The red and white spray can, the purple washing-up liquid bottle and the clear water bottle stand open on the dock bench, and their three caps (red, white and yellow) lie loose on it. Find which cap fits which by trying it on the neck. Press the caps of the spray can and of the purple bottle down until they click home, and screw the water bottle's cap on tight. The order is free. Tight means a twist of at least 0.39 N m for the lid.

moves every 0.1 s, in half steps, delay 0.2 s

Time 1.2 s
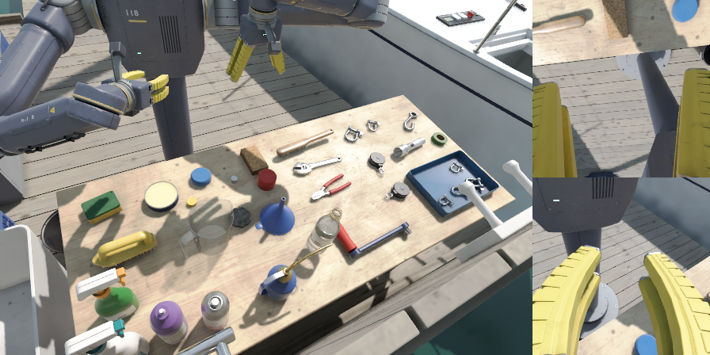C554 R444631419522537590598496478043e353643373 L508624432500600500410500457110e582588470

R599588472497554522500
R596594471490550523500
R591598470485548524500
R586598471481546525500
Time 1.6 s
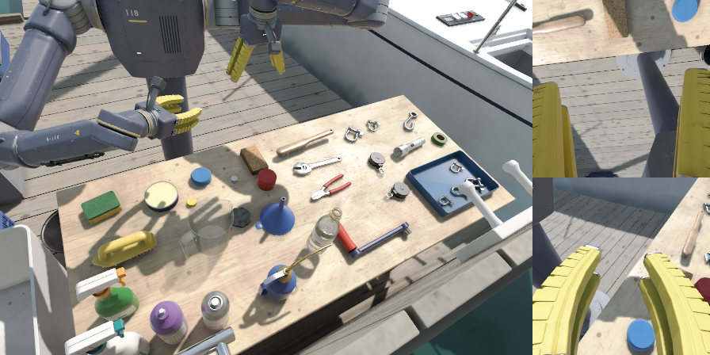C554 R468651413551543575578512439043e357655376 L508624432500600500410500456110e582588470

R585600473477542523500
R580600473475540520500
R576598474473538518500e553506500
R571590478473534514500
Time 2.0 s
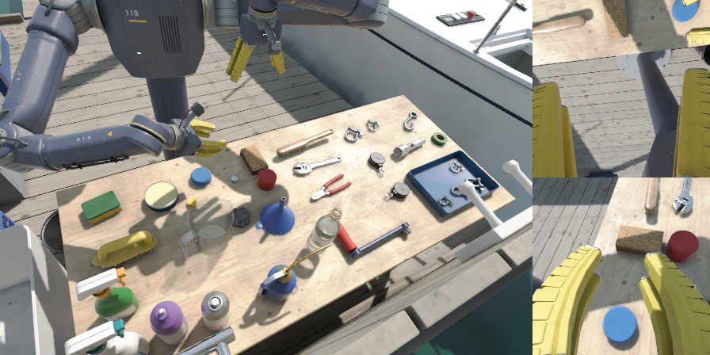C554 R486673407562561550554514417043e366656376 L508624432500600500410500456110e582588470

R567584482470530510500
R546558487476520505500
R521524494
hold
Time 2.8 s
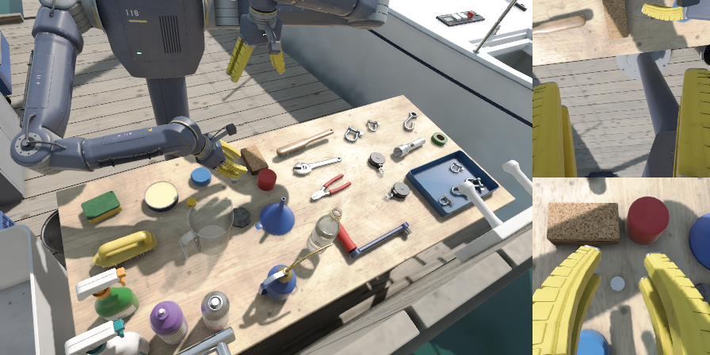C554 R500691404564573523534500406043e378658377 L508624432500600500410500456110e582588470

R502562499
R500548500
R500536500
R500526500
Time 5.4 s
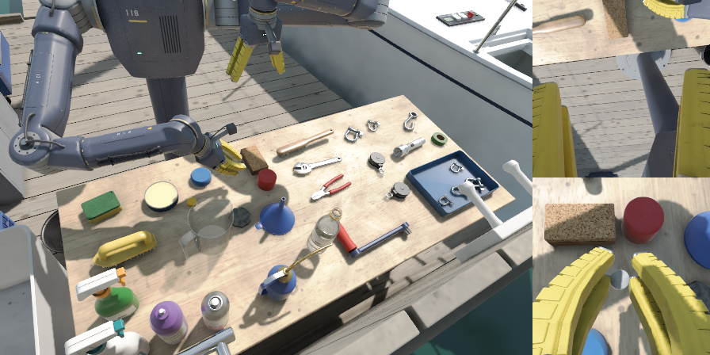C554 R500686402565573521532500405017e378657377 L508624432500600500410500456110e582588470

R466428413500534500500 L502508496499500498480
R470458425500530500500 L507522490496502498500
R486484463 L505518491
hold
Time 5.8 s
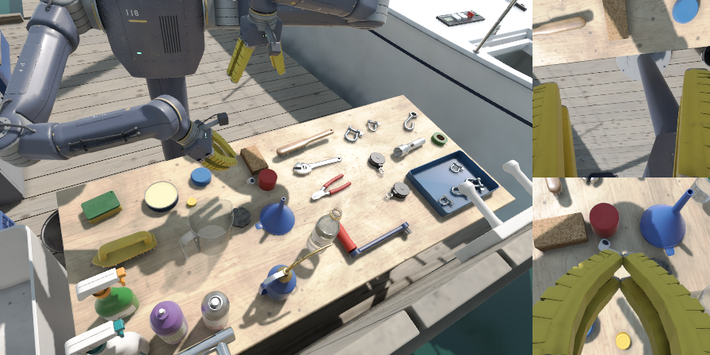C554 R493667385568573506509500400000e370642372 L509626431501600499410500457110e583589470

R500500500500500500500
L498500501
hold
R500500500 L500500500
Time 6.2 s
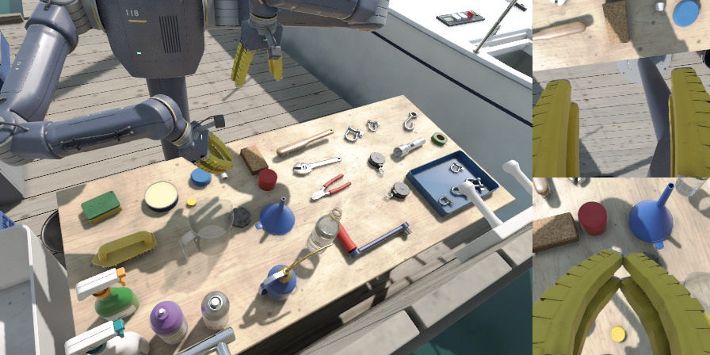C554 R493667384568573505508500400000e369642372 L509627431501600498410500457090e583590470

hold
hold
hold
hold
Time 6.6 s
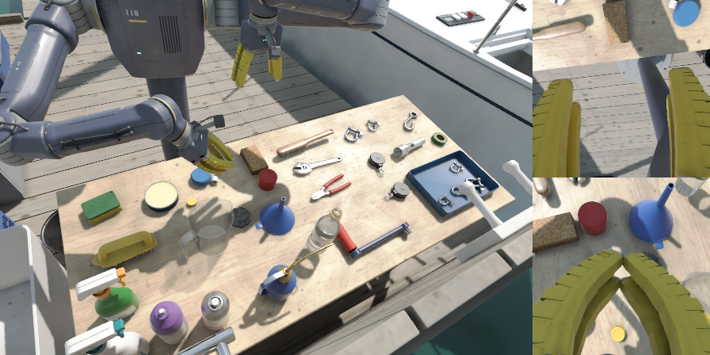C554 R493667384568573505508500400000e369642372 L509627431501600498410500457090e583589470

hold
R495524516499502521534
R487550533497502542500
R485560539498502550500
R484562538498502550500
R484564538498502550500
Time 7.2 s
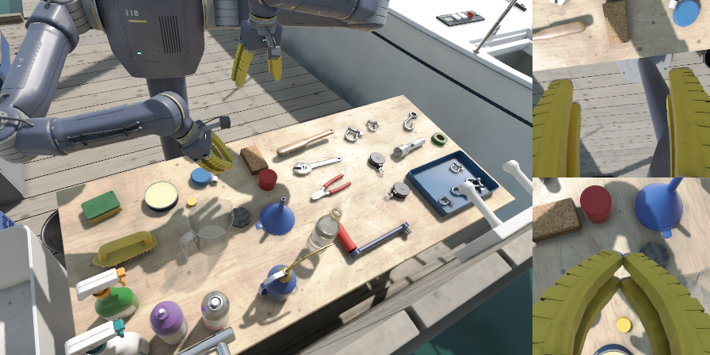C554 R492672387556583504507500400000e375637371 L509627431501600498410500457090e583589470

R485568539496502551500
R484570538496502551500
R484566535498502547500
R490540523499502528500
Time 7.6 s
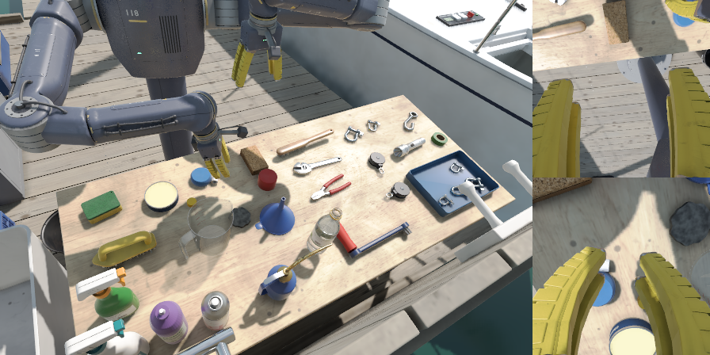C554 R488687396522597501506500400035e392627372 L509627431501600498410500457090e583589470

hold
R499500498
R500500500500500500500
R500504500
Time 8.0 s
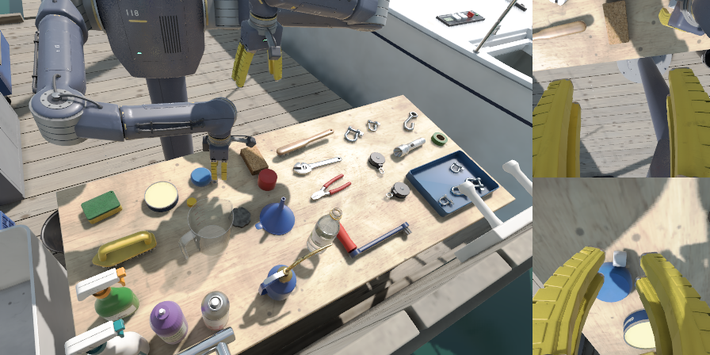C554 R486696401500600500504500400035e404624376 L509627431501600498410500457090e583589470

R500526500
R499550498
R500554500500502500500
R500544500
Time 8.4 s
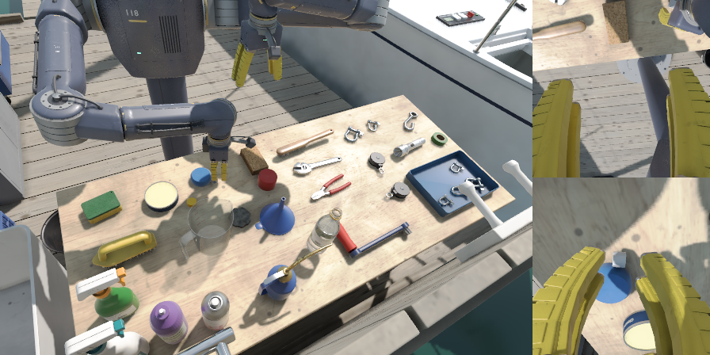C554 R486698401500600500504500400035e404625376 L509627431501600498410500457090e583589470

R500530500500500500500
R500522500
R500512500
hold
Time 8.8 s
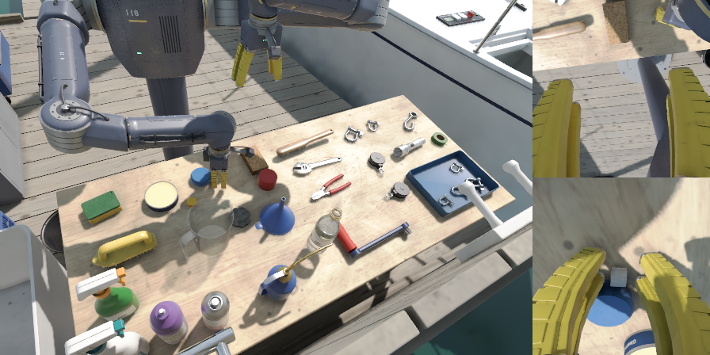C554 R486708400500600500504500400035e405632376 L509627431501600498410500457090e583589470

hold
R500500500500500500477
hold
hold
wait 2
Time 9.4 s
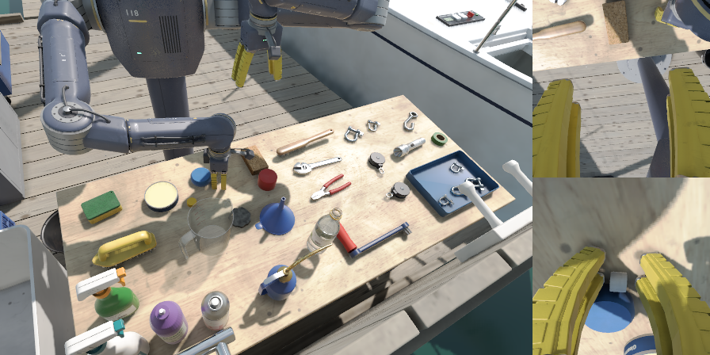C554 R486709400500600500504500400035e405633377 L509627431501600498410500457090e583589470

hold
hold
hold
R506494501500502500500
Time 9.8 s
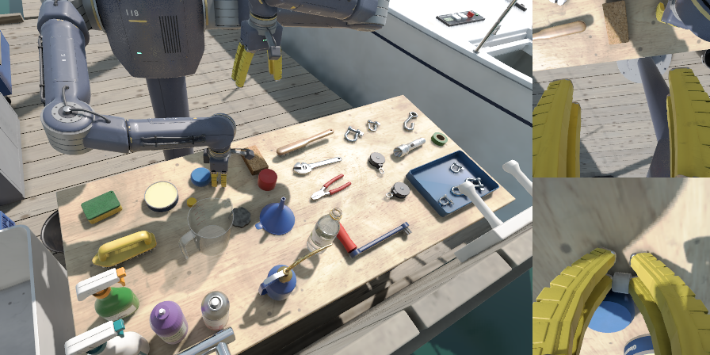C554 R486709400500600500504500400014e405633377 L509627431501600498410500457090e583589470

R510488500500508500500
R516490495500532500500
R520496490500558500500e510524507
R521500489500572500500
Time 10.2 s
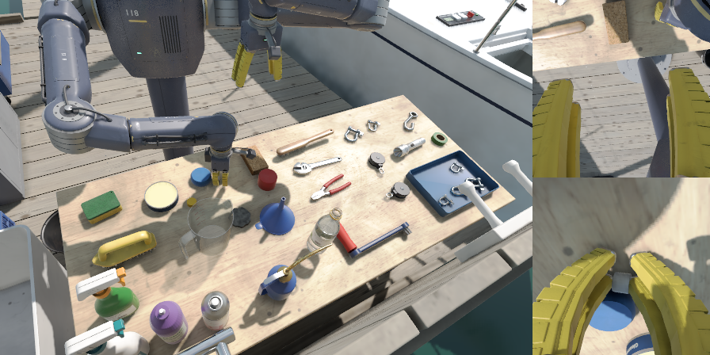C554 R487708400500600500498500400014e406632377 L509627431501600498410500457090e583589470

R521500489500576500500
R521498489499576498500
R521500489500576500500
R521500489500576500500
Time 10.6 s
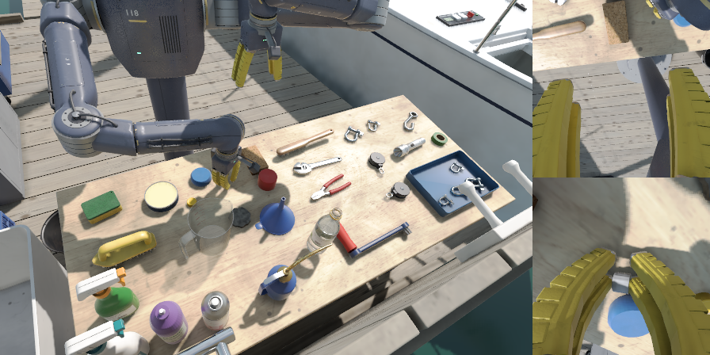C554 R492707398500600500447500415014e408637379 L509627431501600498410500457090e583589470

R521500489498576501500
R520502490498570501500e515528513
R518504491499562498500
R511510494499538498500
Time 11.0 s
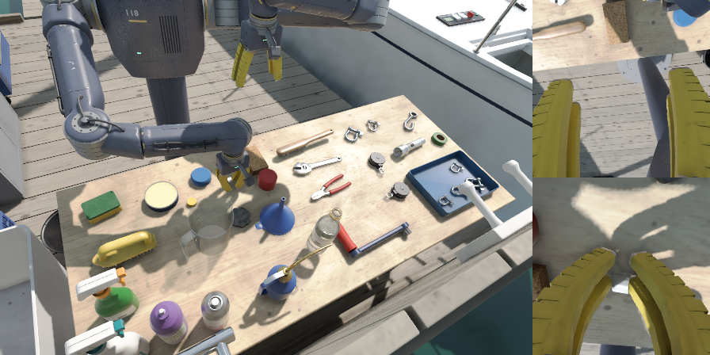C554 R497707395499600500407500463014e413644382 L509627431501600498410500457090e583589470

R504512499500512500522
R501508502
hold
hold
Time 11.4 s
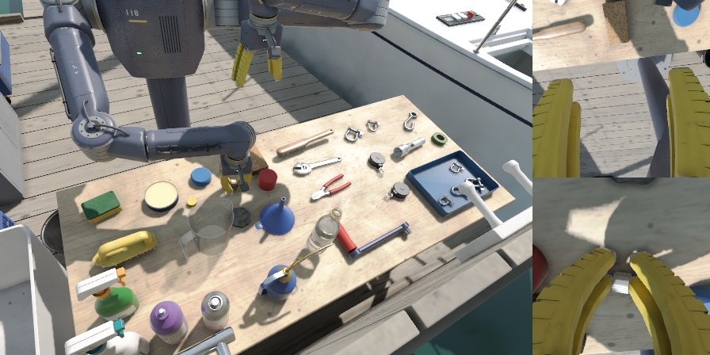C554 R499709395500600501402500480014e414647383 L509627431501600498410500457090e583589470

hold
hold
R500496500
R500474500500498500500
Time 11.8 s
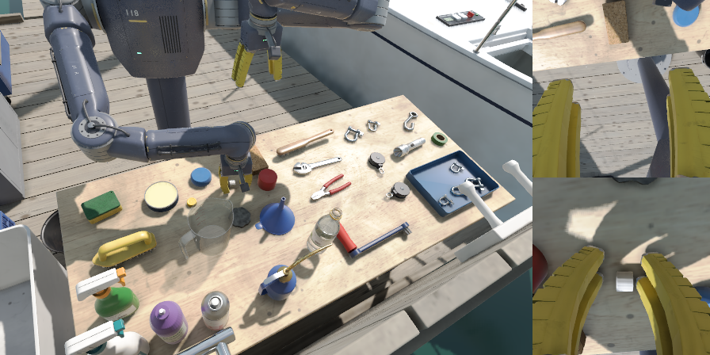C554 R499709395500600500402500480037e413647383 L509627431501600498410500457090e583589470

R501454502500488500500
R501460504503462500500
R503474508505436504503
R505486509506424505500
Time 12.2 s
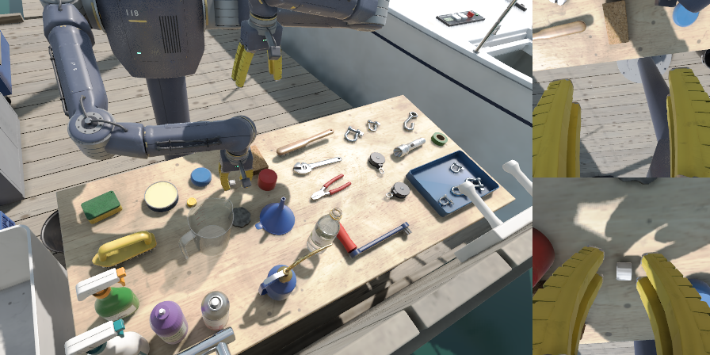C554 R499703395500600500404500472037e414643382 L509627431501600498410500457090e583589470

R505490509506420505500
R503490508506418505500e521468504
R503490508505418506500
R505492509505418506500
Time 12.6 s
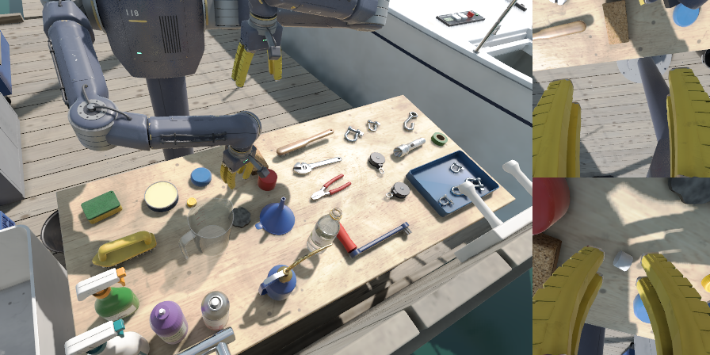C554 R500700397495600503435499424041e417634382 L509627431501600498410500457090e583589470

R503490508502418506500
R503490508500418507500
R503492508500424507500
R504496505501454504500
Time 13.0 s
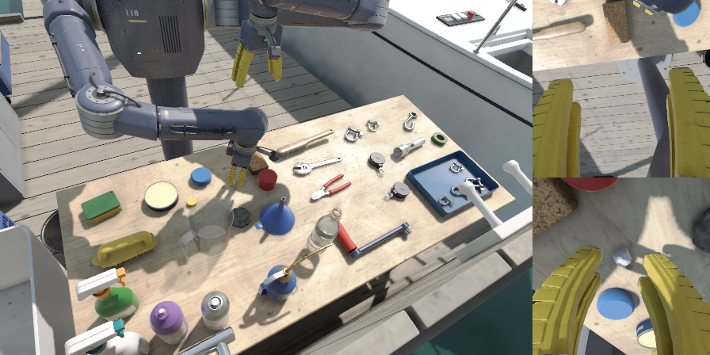C554 R501698399488599500499499400041e424623384 L509627431501600498410500457090e583589470

R501498502501484502500
hold
R500500500
R500506500499498498500
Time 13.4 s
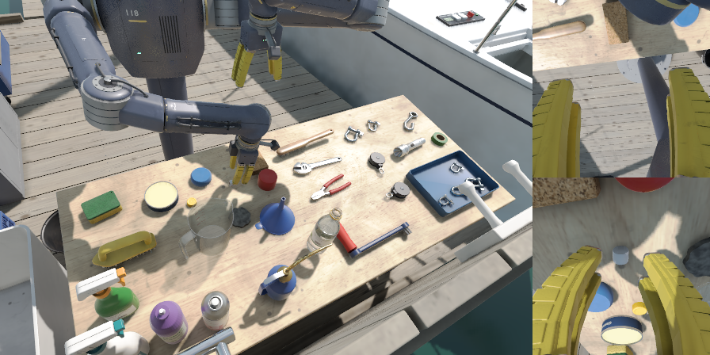C554 R501697399486599497520500402041e426620386 L509627431501600498410500457090e583589470

R497534500501488494500
R496562501503480490500e476554488
R496560498501484492500
R499542498502494496472
R501520502
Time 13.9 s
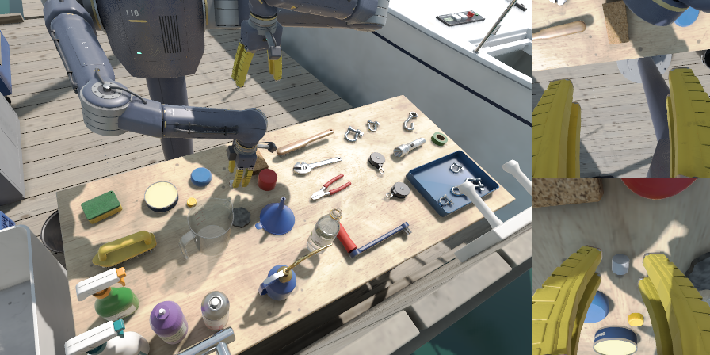C554 R500706399491600497530500405041e423628384 L509627431501600498410500457090e583589470

R500506500
hold
hold
hold
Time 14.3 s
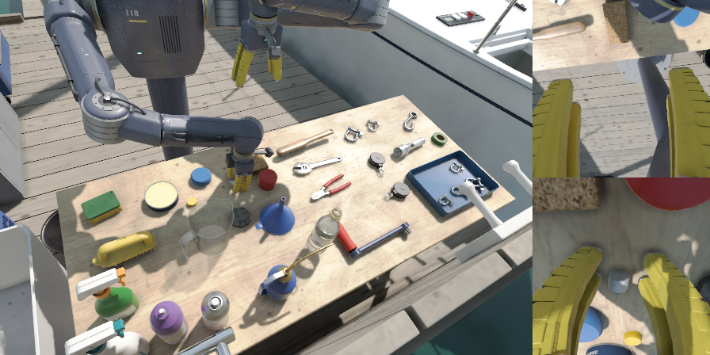C554 R500710399492600498531500405039e423630384 L509627431501600498410500457090e583589470

hold
hold
R500500500500500497500
R500494500503500488500
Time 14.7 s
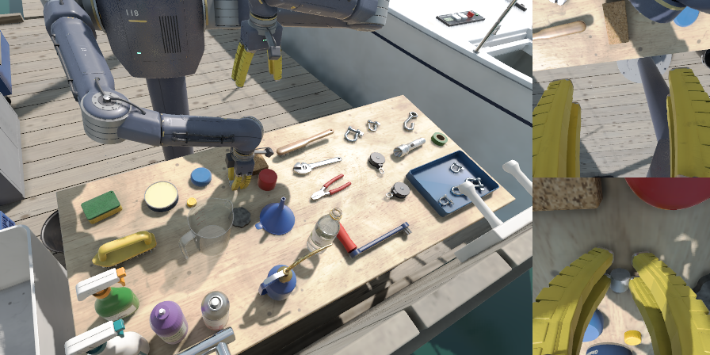C554 R500709399492600498531500405018e423630384 L509627431501600498410500457090e583589470

R498488501508500474500
R497486500514500456500
R499486498519500443500
R496488498521500436500
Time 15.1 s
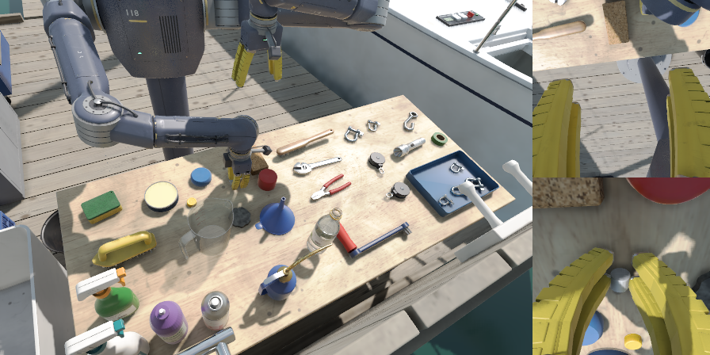C554 R500708399501600500531500405018e417632381 L509627431501600498410500457090e583590470

R496490498520500434500
R496494498521500436500
R494496499520500437500
R493500498517500447500
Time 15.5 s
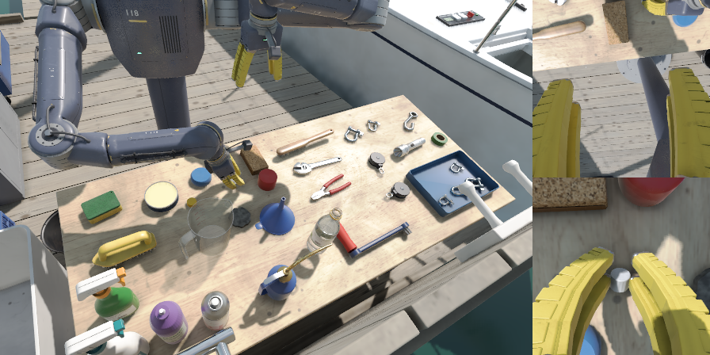C554 R500705399544589514531500405018e389652376 L509627431501600498410500457090e583590470

R496504498514500459500
R499506498509500475500
R499508498503502488524
hold
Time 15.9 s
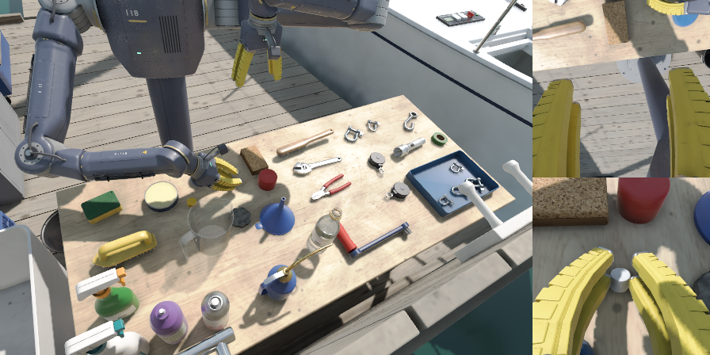C554 R499705399574563525531500405018e369674384 L509627431501600498410500457090e583590470

hold
hold
hold
hold
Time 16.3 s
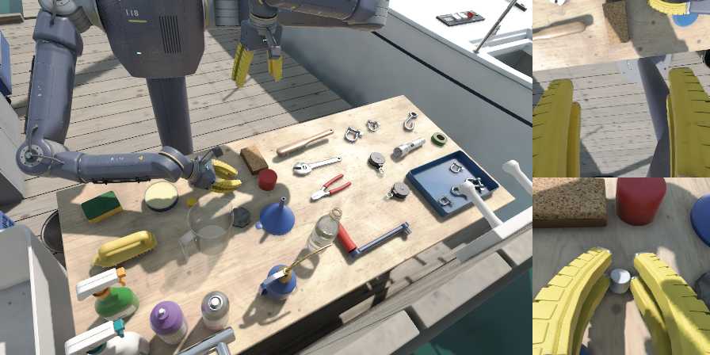C554 R498706399577559525531500405032e367677386 L509627431501600498410500457090e583589470

R500498500500498503500
R497486500495498516500
R494476499490500530500
R496480498493500523500
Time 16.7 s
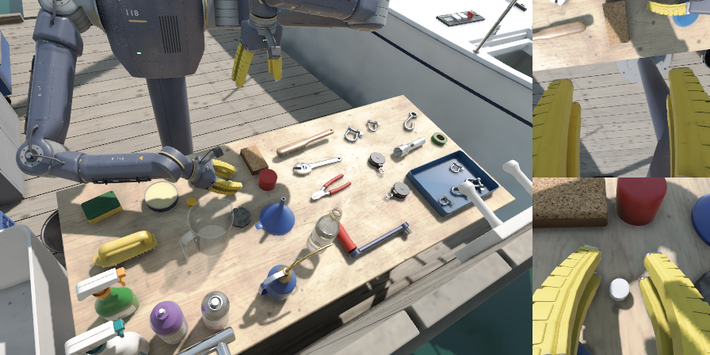C554 R498706399577559525531500405043e367677386 L509627431501600498410500457090e583589470

hold
hold
R501500502500500500500
hold
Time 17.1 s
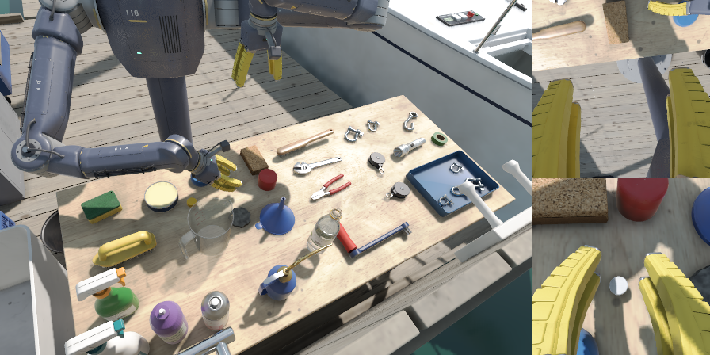C554 R498702398567571522531500405043e372667380 L509627431501600498410500457090e583589470

hold
R499508498
R499514498
R497518500
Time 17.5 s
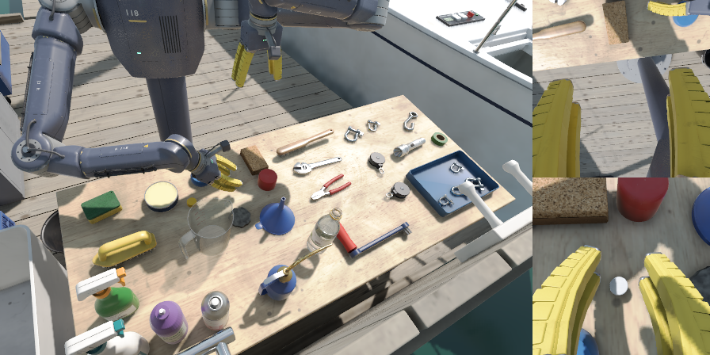C554 R498702398567571522531500405043e372667381 L509627431501600498410500457090e583589470

R499516498
R499510498
hold
hold
